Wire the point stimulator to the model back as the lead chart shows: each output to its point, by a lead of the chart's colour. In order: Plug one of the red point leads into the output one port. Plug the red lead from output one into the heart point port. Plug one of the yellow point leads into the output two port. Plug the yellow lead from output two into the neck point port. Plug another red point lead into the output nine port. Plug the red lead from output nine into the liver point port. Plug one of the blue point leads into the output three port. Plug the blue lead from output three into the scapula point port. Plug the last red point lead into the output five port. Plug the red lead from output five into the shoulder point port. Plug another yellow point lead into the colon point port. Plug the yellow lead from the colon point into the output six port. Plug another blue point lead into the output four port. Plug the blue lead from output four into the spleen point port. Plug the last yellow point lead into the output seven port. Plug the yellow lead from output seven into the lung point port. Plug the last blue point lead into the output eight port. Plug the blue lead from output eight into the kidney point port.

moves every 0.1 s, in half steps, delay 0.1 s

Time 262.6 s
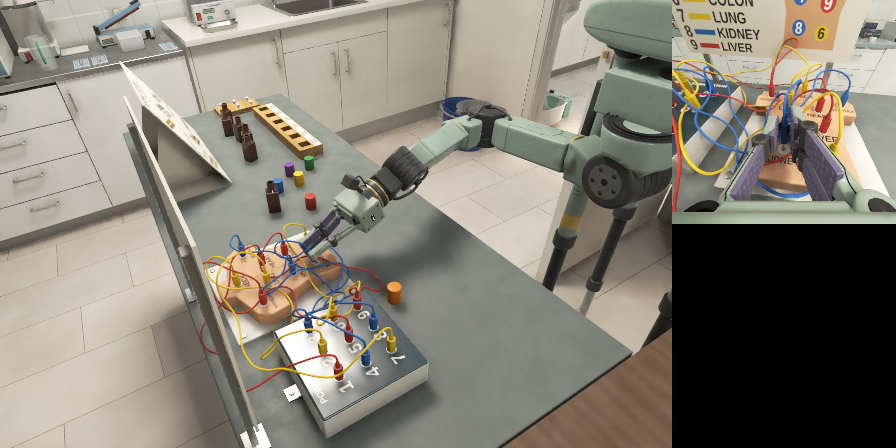C537 R481636409424534445441498580014e588626509

R511506508
R508506507
R505506504
R500506500
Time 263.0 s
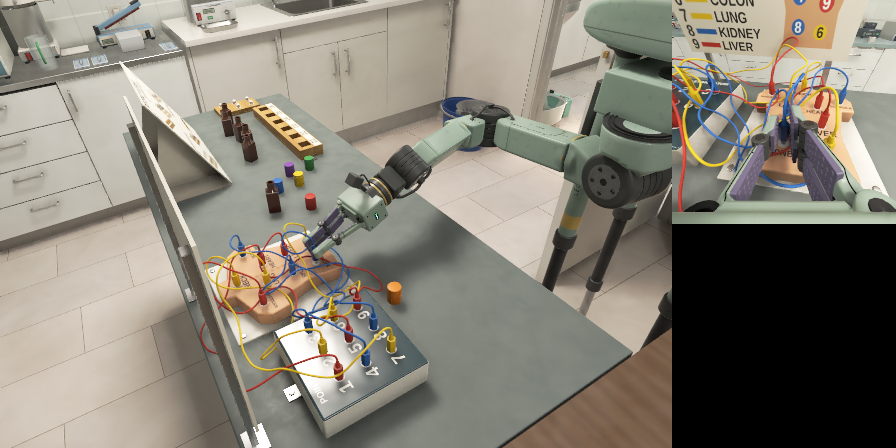C537 R483636411424534445441498580014e590626510

hold
R500506500
R500506500
hold
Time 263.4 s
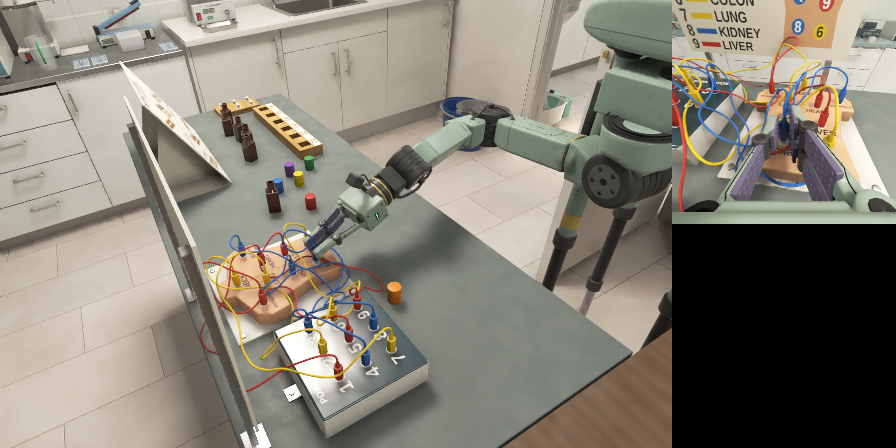C537 R483636411424534445441498580013e590626511

R500506500499500498493
R500508500
R499512498501500497500
R499518498
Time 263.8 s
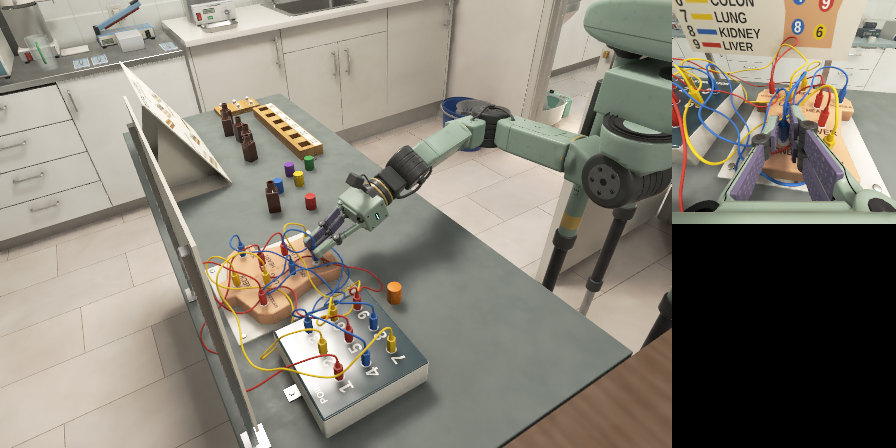C537 R483636411424533444441498580013e590627511

R499520498
R499524498503500496500
R499526498
R499526498504500491500e496482500
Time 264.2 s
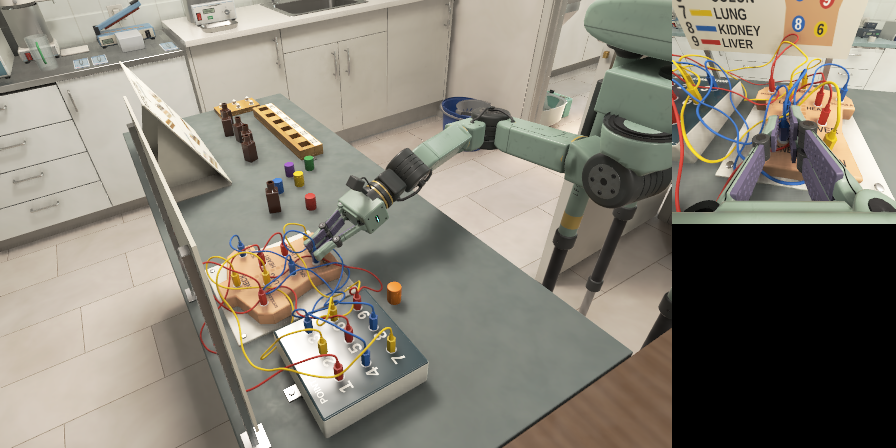C537 R483638411424534445441498580012e590628510

R499516498506500490500
R499510498503500494500
R500504500498500501500
hold
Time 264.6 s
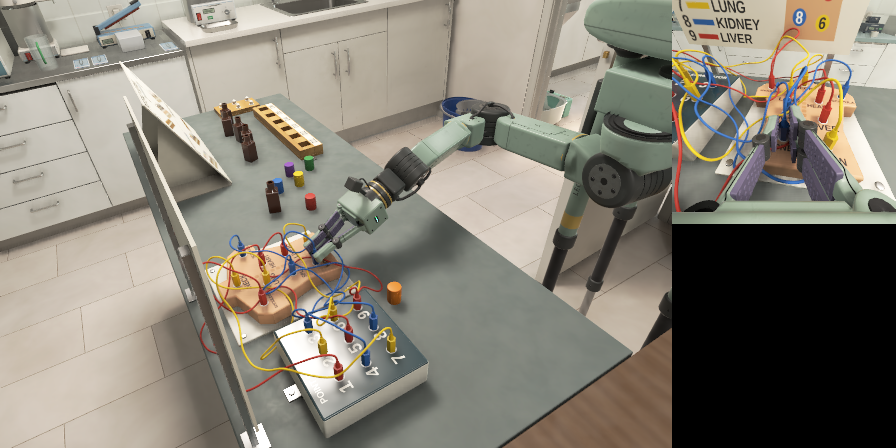C537 R483638411425536445440498580012e590625510

hold
hold
R499502498499500498510
R500502500499500498508
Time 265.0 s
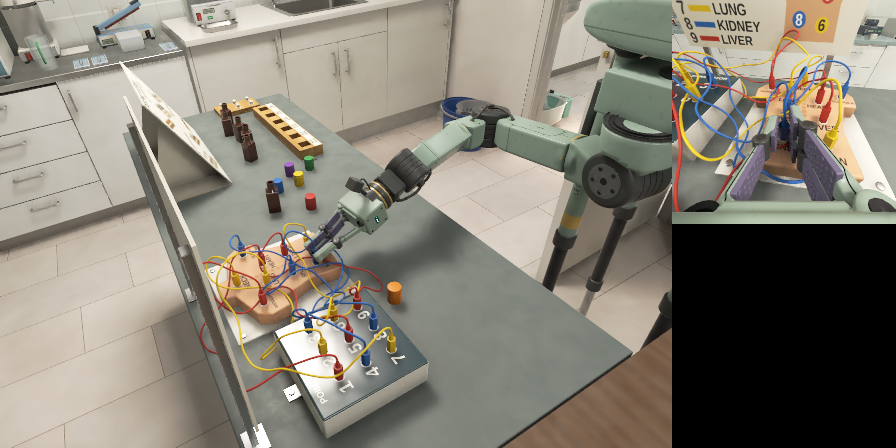C537 R483638411424535445440498580012e590627511

hold
hold
R508500507
R523492517
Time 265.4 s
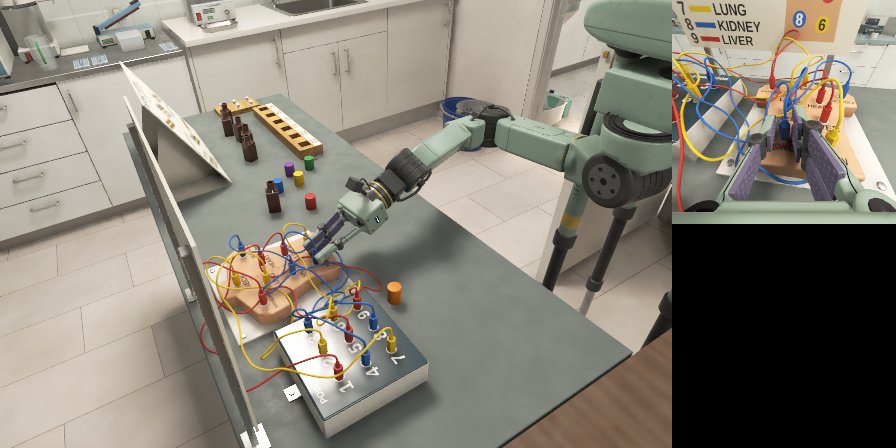C537 R483638411425535444440498580020e590626511

R539476531
R553456540e564456531
R553440540e566440530
R545426533500500500500
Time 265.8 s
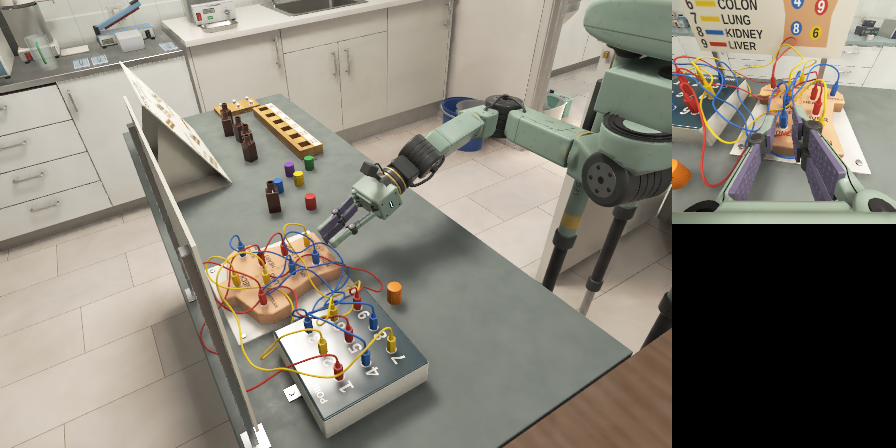C537 R492632417424535445441498580020e599622515

R530436522e543440513
R516464509e520464503
Re504490500
hold
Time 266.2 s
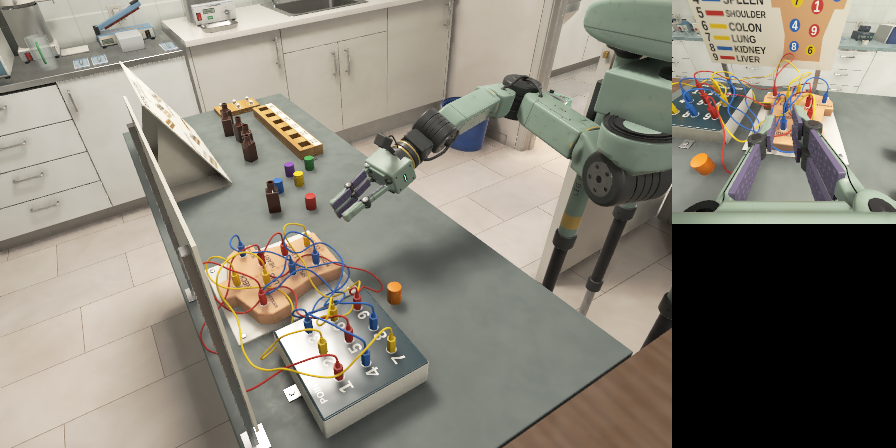C537 R497622421424535445441498581021e608612518

hold
R528480494506500490540
R556458486514500479540
R569448481519500472540
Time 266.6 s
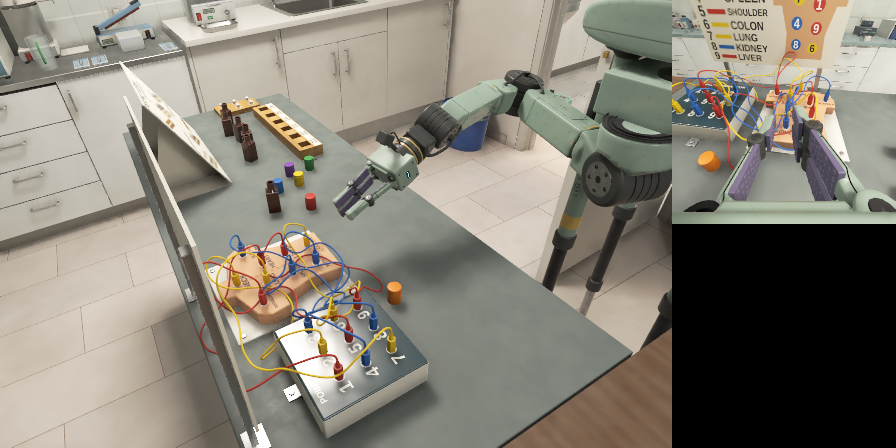C537 R500620420426540446441499580023e608609517

R567452482519500472540
R559456484516500475540
R548462488511500483540
R527478492506500490540
